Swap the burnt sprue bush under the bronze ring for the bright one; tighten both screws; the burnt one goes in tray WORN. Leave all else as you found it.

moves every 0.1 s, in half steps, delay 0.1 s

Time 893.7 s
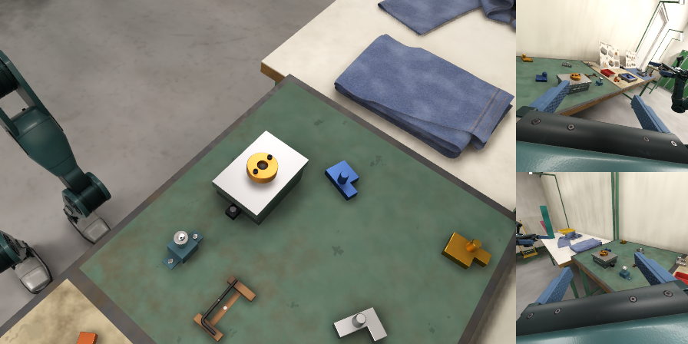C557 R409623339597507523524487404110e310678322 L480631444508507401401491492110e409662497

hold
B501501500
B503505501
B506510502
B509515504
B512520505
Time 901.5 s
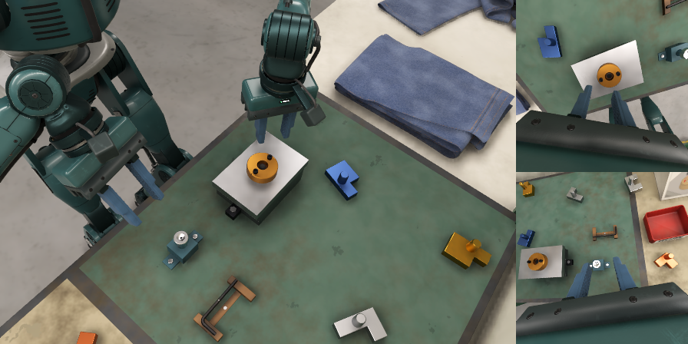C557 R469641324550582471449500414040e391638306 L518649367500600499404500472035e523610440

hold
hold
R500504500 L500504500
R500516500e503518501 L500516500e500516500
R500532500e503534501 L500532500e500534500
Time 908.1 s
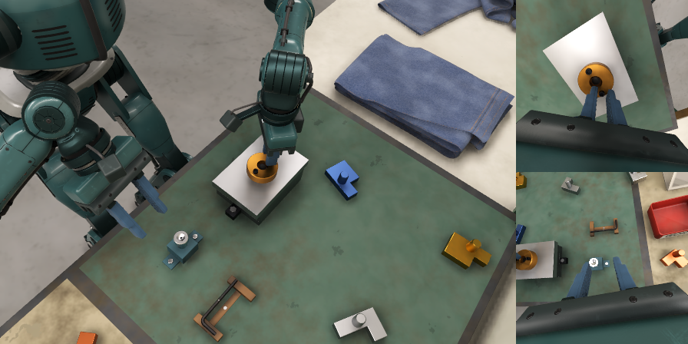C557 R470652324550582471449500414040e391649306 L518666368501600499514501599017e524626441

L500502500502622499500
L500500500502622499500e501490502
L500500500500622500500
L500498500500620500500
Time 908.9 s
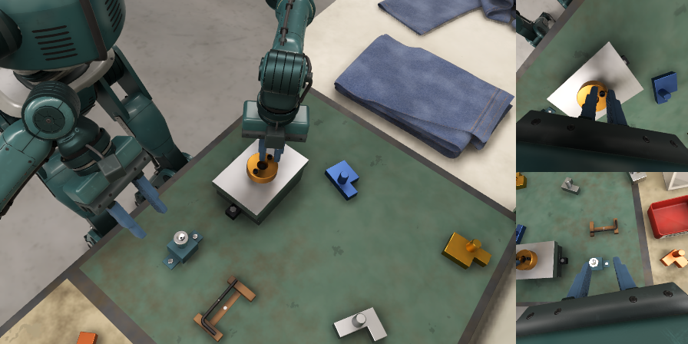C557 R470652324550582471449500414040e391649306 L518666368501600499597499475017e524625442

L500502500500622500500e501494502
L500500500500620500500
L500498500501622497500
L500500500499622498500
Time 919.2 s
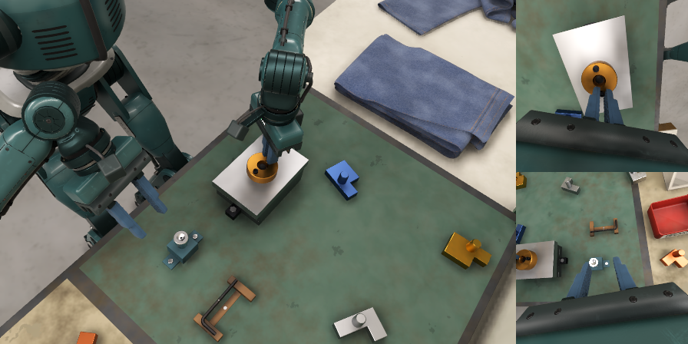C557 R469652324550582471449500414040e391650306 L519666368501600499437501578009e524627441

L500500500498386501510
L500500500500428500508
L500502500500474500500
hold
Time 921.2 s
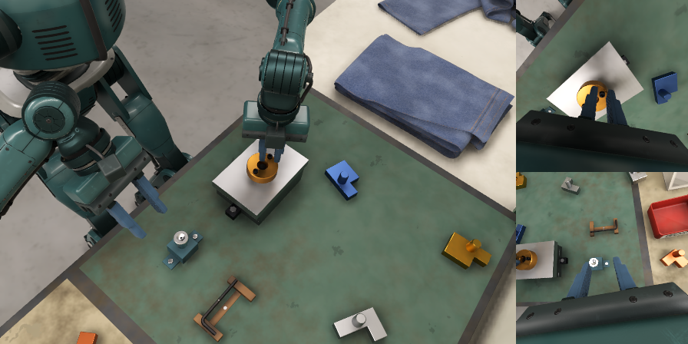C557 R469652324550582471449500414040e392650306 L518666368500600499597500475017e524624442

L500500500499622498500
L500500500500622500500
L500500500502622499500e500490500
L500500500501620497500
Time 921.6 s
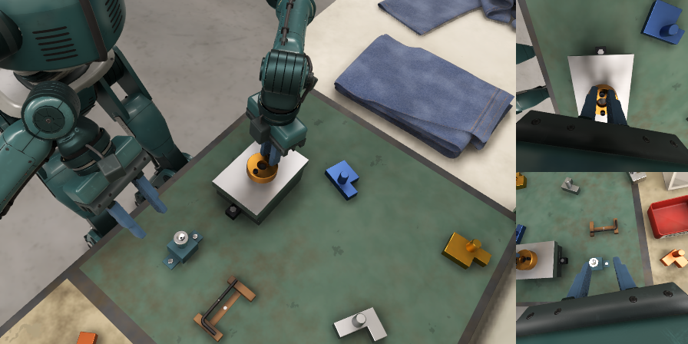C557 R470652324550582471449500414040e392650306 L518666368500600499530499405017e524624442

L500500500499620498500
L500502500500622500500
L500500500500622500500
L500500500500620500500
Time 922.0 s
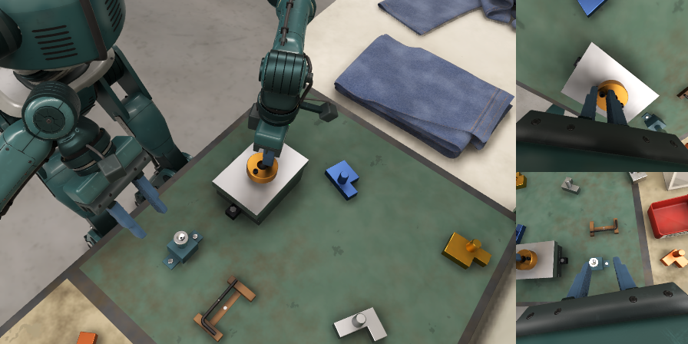C557 R470652324550582471449500414040e391650306 L518666368500600499454499411017e524624442

L500500500500622500500e501492502
L500500500499620498500
L500500500499612498483
L500500500502572499500
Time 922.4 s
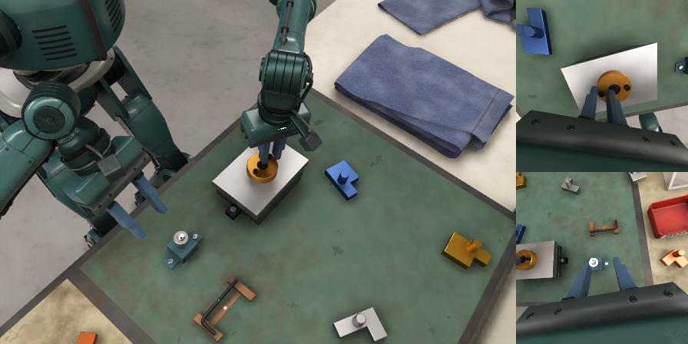C557 R469652324550582471449500414040e391650306 L518666368500600499402500478011e524623442

L500500500500526500500
L500500500500504500500
hold
hold
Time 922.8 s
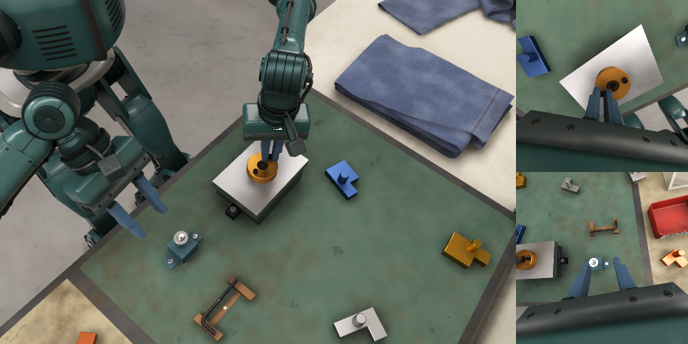C557 R470652324550582471449500414040e391650306 L518666368500600499400500490008e524623442

L500500500500450500500
L500500500500400500500e501496502
L500500500500380500500
L500500500498380501500
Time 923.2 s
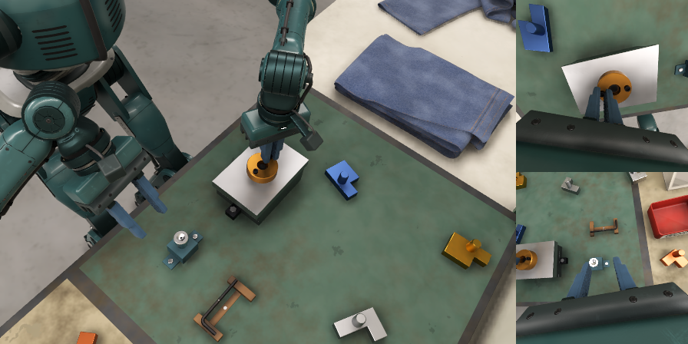C557 R469652324550582471449500414040e391650306 L518666368500600499422500437008e524623442

L500500500498380501500
L500500500500380500500
L500500500501380502500e500496500
L500500500501380502500
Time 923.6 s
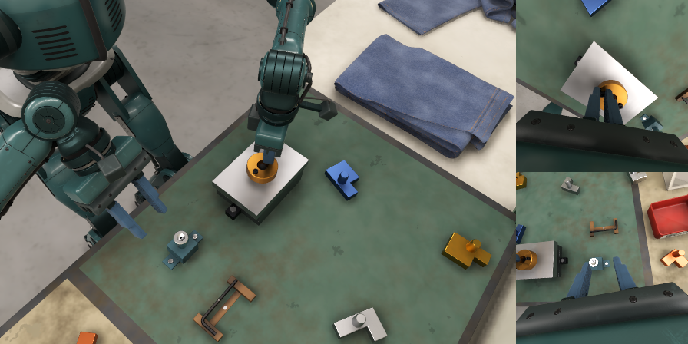C557 R470652324550582471449500414040e391649306 L518666368500600499500499400008e524624442

L500500500500378500500
L501500502500378500500
L501500502500378500500
L501500502501380502500e500500500
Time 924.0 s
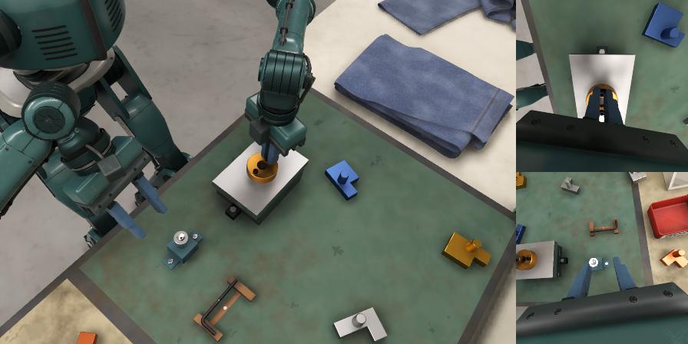C557 R469652324550582471449500414040e391649306 L518666368501600499579499438008e524625442

L501500502499380503500
L501500502500380500500
L501500502500378500500
L499500503501378502500e500502500
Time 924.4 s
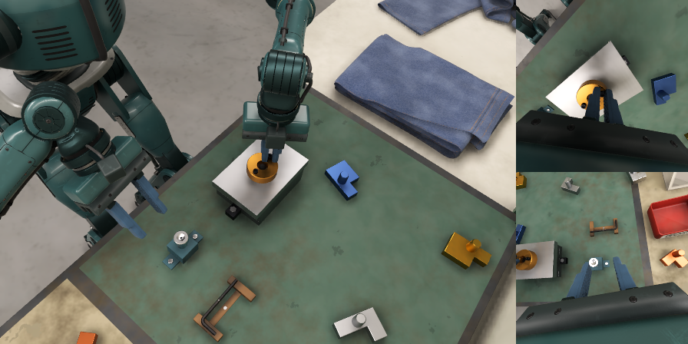C557 R469652324550582471449500414040e391650306 L518666368501600499598500522008e524625442

L499500503501378502500
L499500503501378502500
L498500501500378500500e499502498
L498500501500380500500
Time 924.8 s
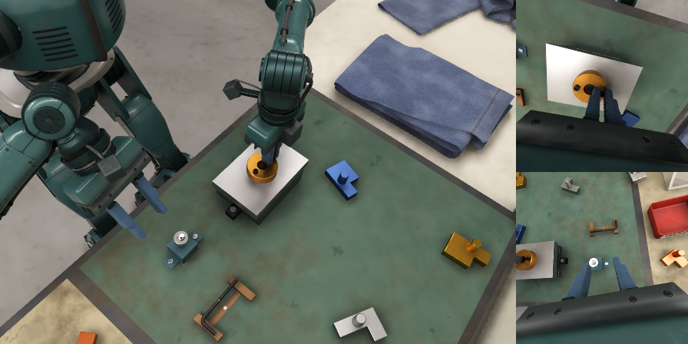C557 R470652324550582471449500414040e392650306 L519666368501600499543500590008e524626441

L498500501498380501500
L498500501499380503500e500504500
L498500501499378503500
L498500501500378500500
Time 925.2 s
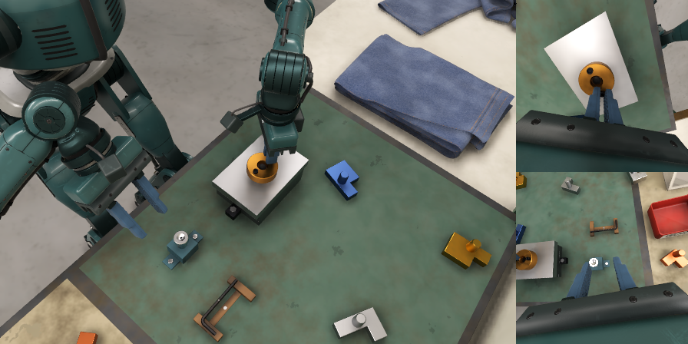C557 R470652324550582471449500414040e391649306 L519666368500600499446501584008e524627441

L498500501500380500500e500502500
L500500500498388501510
L500500500498430501509
L500500500500474500500
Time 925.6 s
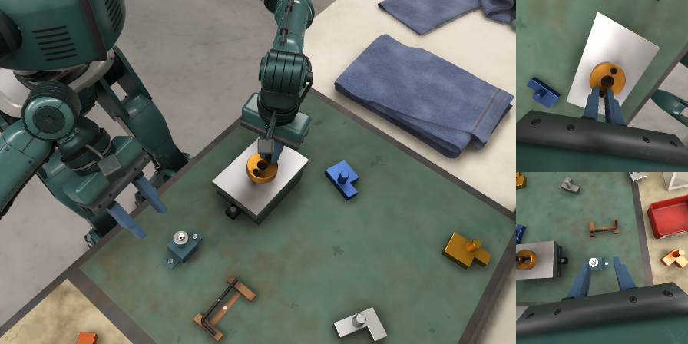C557 R469652324550582471449500414040e391650306 L518666368500600499407501536017e524628441

hold
L499500498500508500500
L500500500500550500500
L500500500500596500500
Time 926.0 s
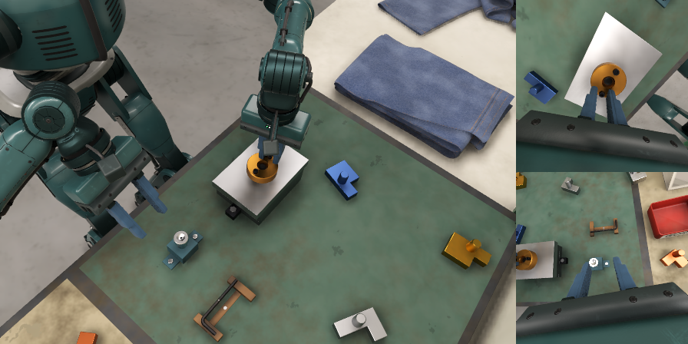C557 R470652324550582471449500414040e391650306 L518666368500600499412501548017e523628441

L500500500500616500500e501492502
L500500500500620500500
L500500500501620497500
L500502500501622497500
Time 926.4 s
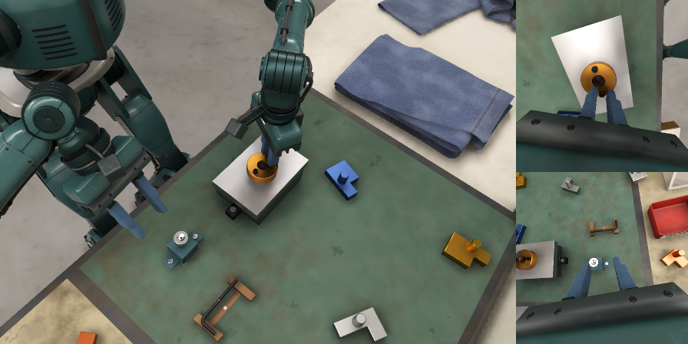C557 R470652324550582471449500414040e391649306 L518666368500600499480501598017e524627441

L500500500502624499500e501490502
L500500500500622500500
L502498499500620500500
L500500500500622500500
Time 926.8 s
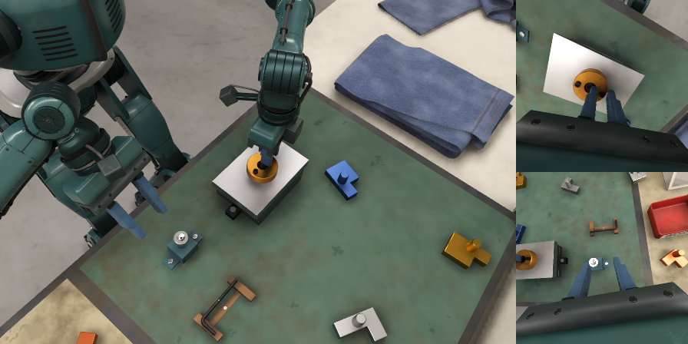C557 R470652324550582471449500414040e392650306 L519666368500600499573500568017e524625442

L500500500502620499500
L500500500502620499500e500492500
L500500500499620498500
L500500500499622498500
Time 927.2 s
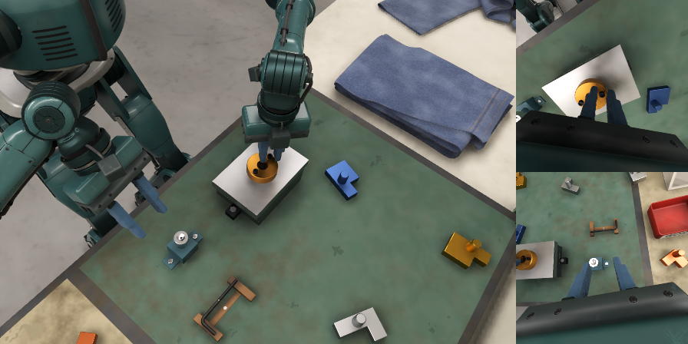C557 R470652324550582471449500414040e391650306 L518666368500600499599499486017e524625442

L500500500500622500500
L500500500502620499500e500494500
L500500500502620499500
L500500500500622500500
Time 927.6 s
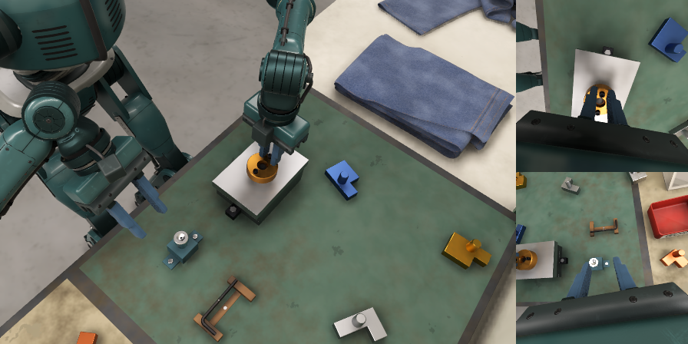C557 R470652324550582471449500414040e391650306 L518666368500600499560499420017e524624442

L500500500500620500500e501492502
L500500500499620498500
L500498500499622498500
L500500500500622500500
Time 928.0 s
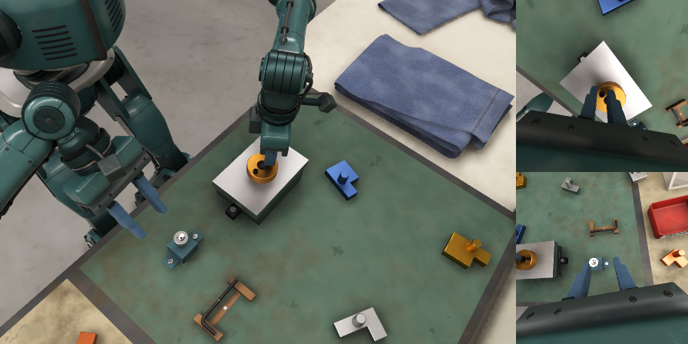C557 R469652324550582471449500414040e391650306 L518666368500600499464499407017e524623442

L500500500500620500500
L500502500499620498500e501496502
L500500500499622498500
L500500500500614500482
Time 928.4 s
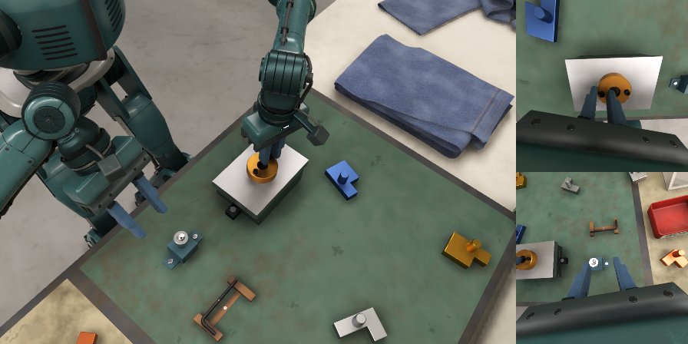C557 R470652324550582471449500414040e391649306 L518666368500600499405500470017e524623442

L500500500502570499500
L500500500500526500500
hold
hold
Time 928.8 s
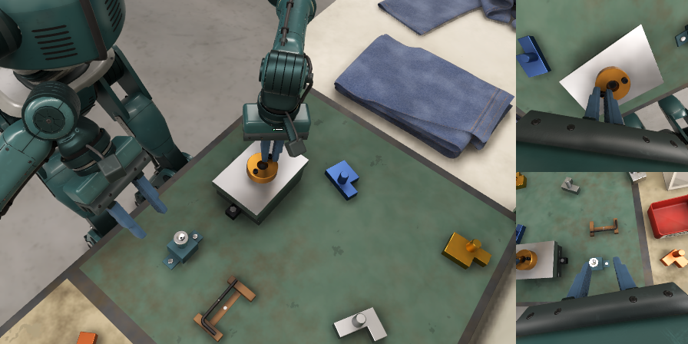C557 R470652324550582471449500414040e391649306 L518666368500600499400500491009e524623442

hold
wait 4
L497498499500450500500
L497498499500400500500e501494502
L497498499500382500500
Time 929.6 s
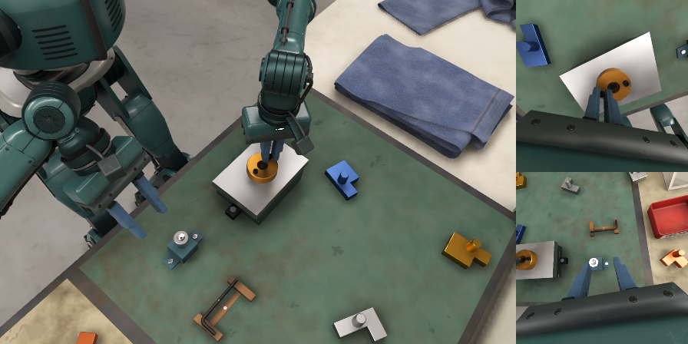C557 R470652324550582471449500414040e391649306 L518666368500600499410500456009e524623442

L500498500500380500500
L500498500500378500500
L500498500498380501500
L500498500498380501500e501498502
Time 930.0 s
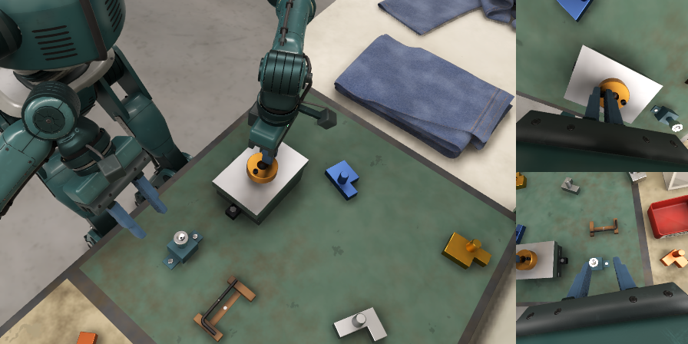C557 R470652324550582471449500414040e391650306 L518666368500600499489499401009e524624442

L500498500499378503500
L500500500501378502500
L500500500500378500500
L500500500500380500500e500498500
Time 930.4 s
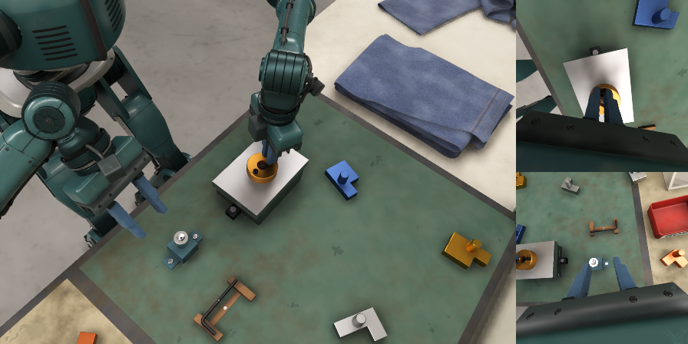C557 R470652324550582471449500414040e391650306 L518666368501600499571499430009e524624442

L498500501501378502500
L498500501499378503500
L498500501498380501500
L498500501500380500500e500500500
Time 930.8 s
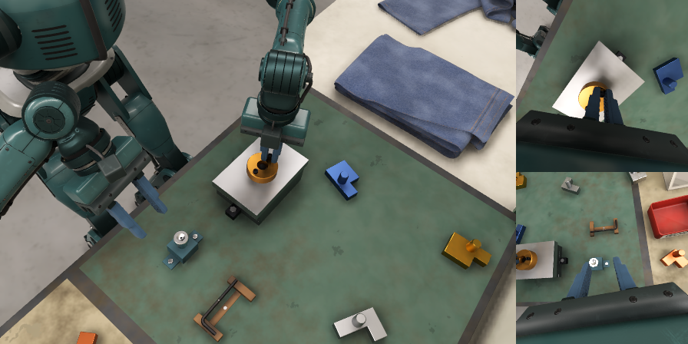C557 R470652324550582471449500414040e391649306 L518666368501600499600499501009e524625442

L498500501501380502500
L498500501499380503500
L498500501499378503500
L498500501501378502500e499502498
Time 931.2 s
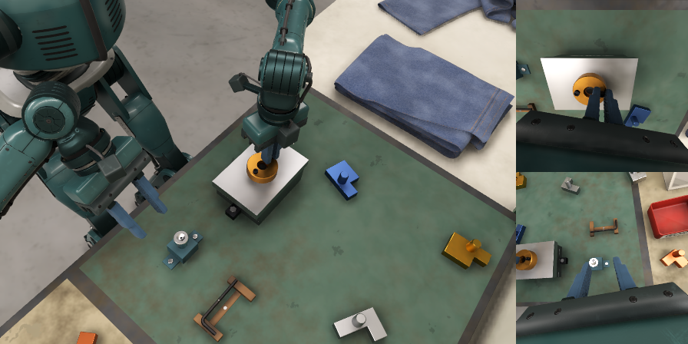C557 R470652324550582471449500414040e391650306 L519666368501600499562501579009e524626442

L498500501501380502500
L498500501498380501500
L498500501498380501500e501500502
L498500501501380502500
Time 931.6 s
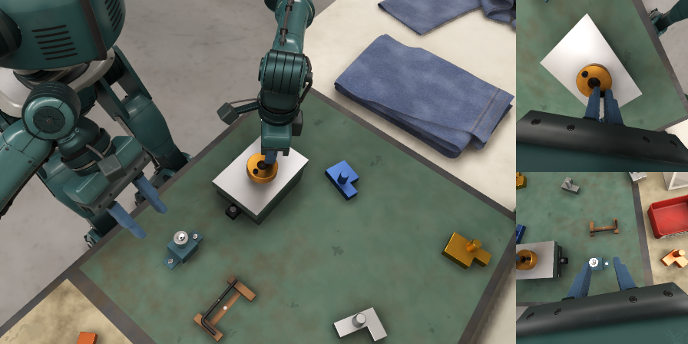C557 R470652324550582471449500414040e391650306 L519666368501600499478501597009e524626441

L498500501501378502500
L497500499498378501500
L497500499498386501510
L497500499500428500508
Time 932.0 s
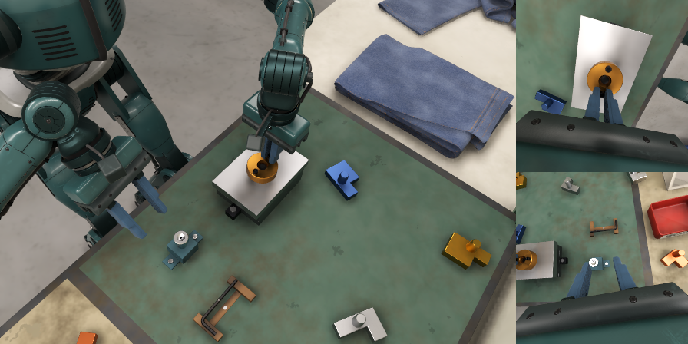C557 R470652324550582471449500414040e391650306 L518666368500600499411501545013e523628441

L500500500500474500500
hold
L501500502500508500500
L500500500500550500500e502488503
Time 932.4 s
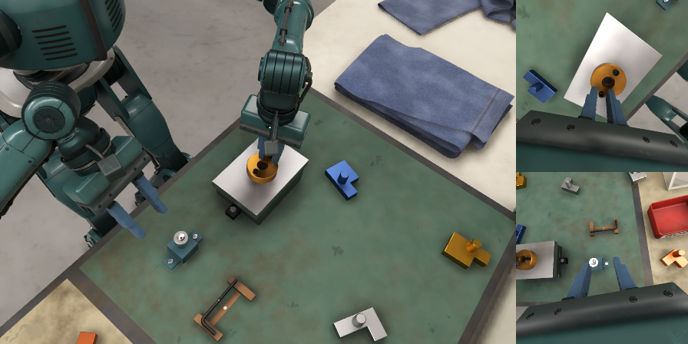C557 R470652324550582471449500414040e391650306 L518666368500600499407501536017e523628441

L500500500500596500500
L502500499500616500500
L500500500502620499500
L500500500502622499500
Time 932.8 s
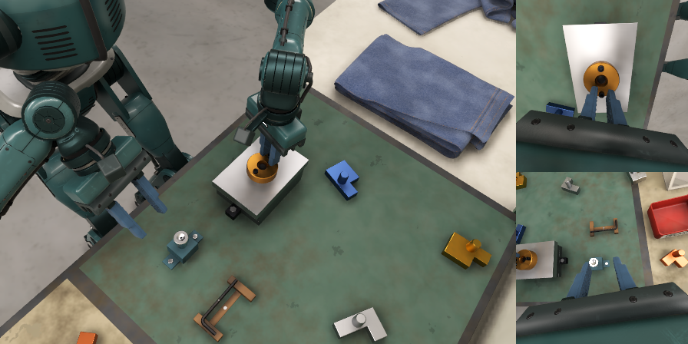C557 R470652324550582471449500414040e391650306 L518666368500600500470501595017e524626441

L500500500499622498500e502490503
L500500500500620500500
L500498500500622500500
L500500500500620500500
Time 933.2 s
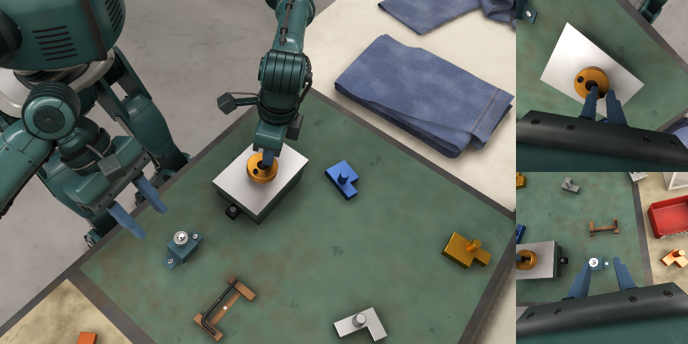C557 R470652324550582471449500414040e391650306 L518666368500600499546501589017e524625441

L500500500499622498500
L500500500501622497500e500494500
L500500500502622499500
L500500500502620499500
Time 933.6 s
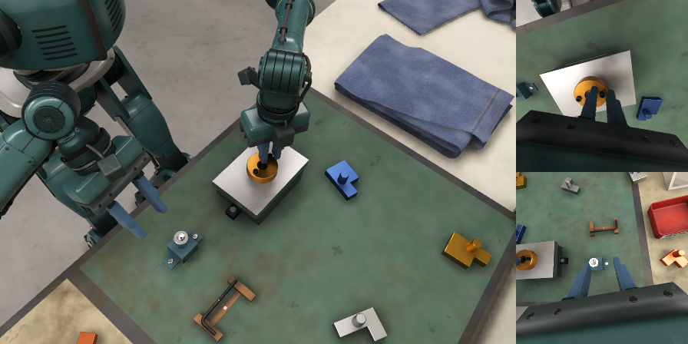C557 R469652324550582471449500414040e391649306 L518666368500600499600500508017e524625442

L500502500500620500500
L500500500500620500500e501494502
L500500500500620500500
L500500500499622498500
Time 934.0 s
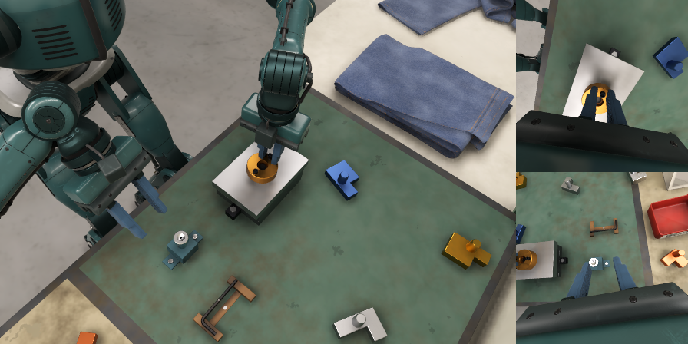C557 R469652324550582471449500414040e391649306 L518666368500600499576499435017e524624442

L500500500499622498500
L500500500502620499500e500492500
L500500500502620499500
L500498500499620498500
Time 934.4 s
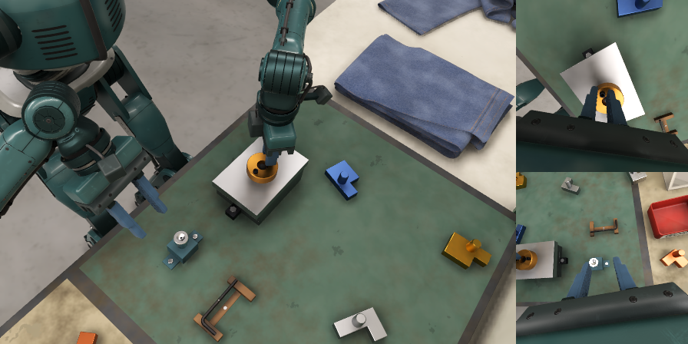C557 R470652324550582471449500414040e391650306 L518666368500600500497500400017e524623442

L500500500499622498500
L500500500500622500500e501494502
L500500500500622500500
L502500499500620500500
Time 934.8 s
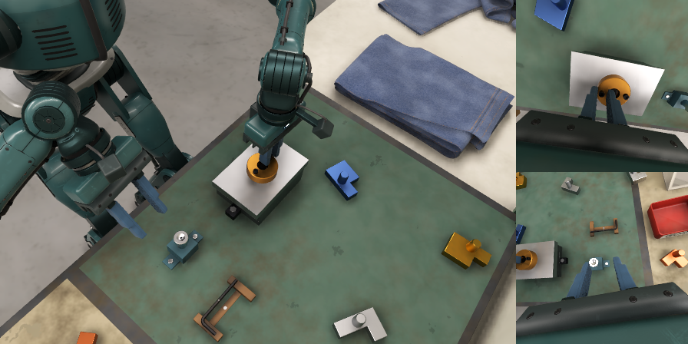C557 R469652324550582471449500414040e391650306 L518666368500600499414499450017e524623442

L500500500502614499483
L500500500500572500500
hold
hold
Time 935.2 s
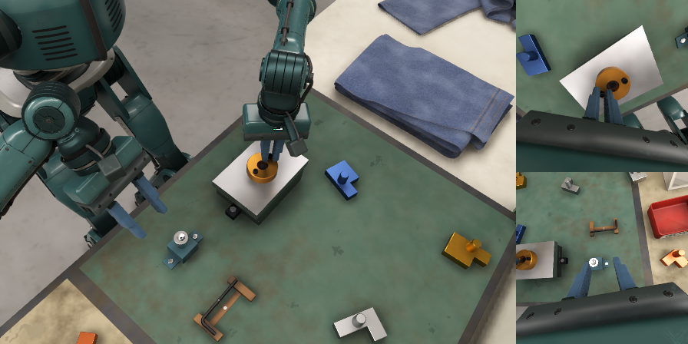C557 R470652324550582471449500414040e391650306 L518666368500600499400500490009e524623442

L498500501500500500500
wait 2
L498500501500450500500e502492499
L497500499500400500500
L498500501500380500500
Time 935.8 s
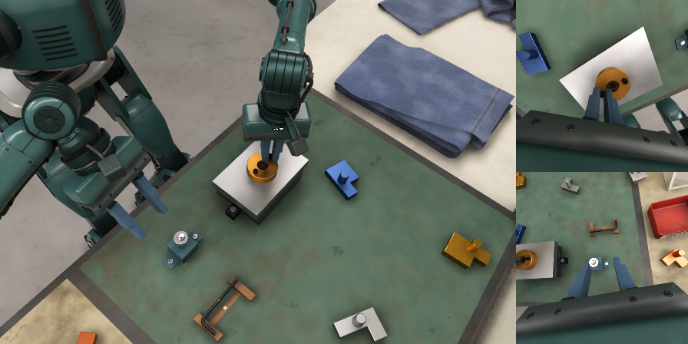C557 R470652324550582471449500414040e391650306 L518666368500600499410500456009e524622442

L498500501500380500500
L498500501501380502500
L498500501499378503500e501498502
L500500500498378501500
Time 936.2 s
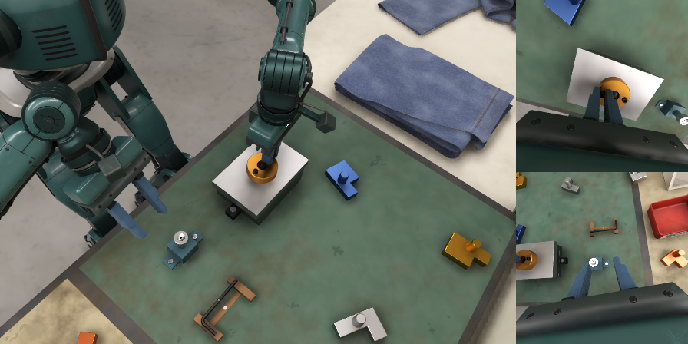C557 R470652324550582471449500414040e391650306 L518666368500600499467499406009e524623442

L500500500500378500500
L498500501501378502500
L498500501501380502500
L498500501501380502500e500498500
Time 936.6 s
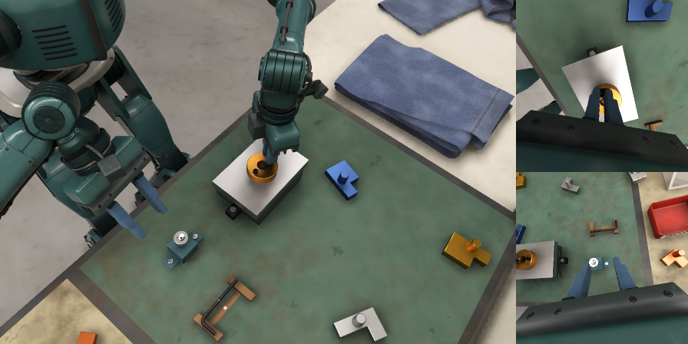C557 R470652324550582471449500414040e391650306 L518666368500600499554499416009e524624442

L498500501500378500500
L498500501498380501500
L498500501499380503500
L498500501499378503500
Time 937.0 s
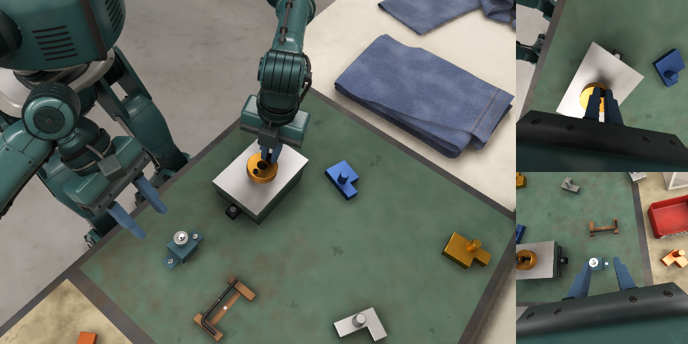C557 R470652324550582471449500414040e391650306 L518666368501600499600499500009e524625442

L498502501501378502500e500498500
L498502501501380502500
L500502500501380502500
L498502501498378501500
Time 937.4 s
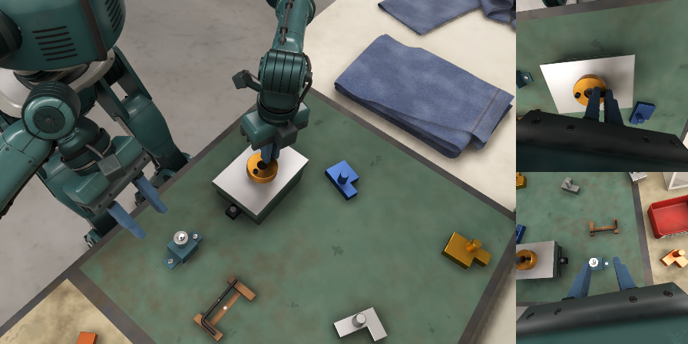C557 R469652324550582471449500414040e392650306 L518666368501600499570500571009e524625441

L498502501498380501500
L498502501499380503500e500504500
L498502501501378502500
L500502500501378502500
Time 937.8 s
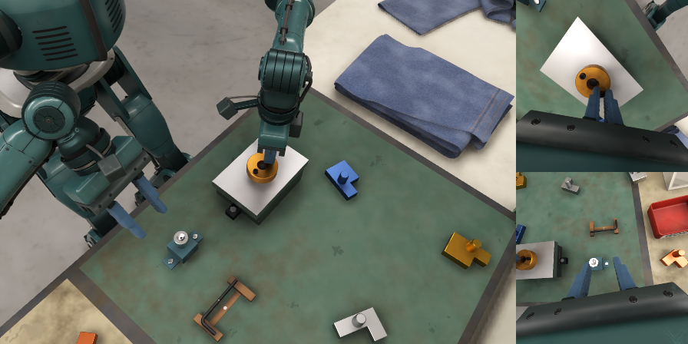C557 R470652324550582471449500414040e392650306 L518666368500600499488501599009e524626441

L499502498499380503500e500500500
L500502500500380500500
L498502501500386500510
L498502501500428500508
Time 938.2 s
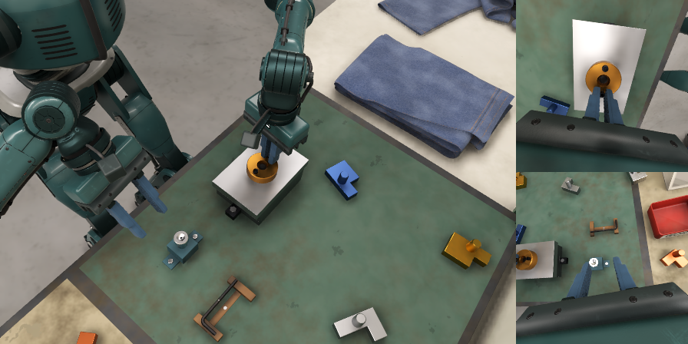C557 R469652325550582471449500414040e391649306 L518666368500600499415501553009e524627441

L500500500500474500500
hold
hold
hold
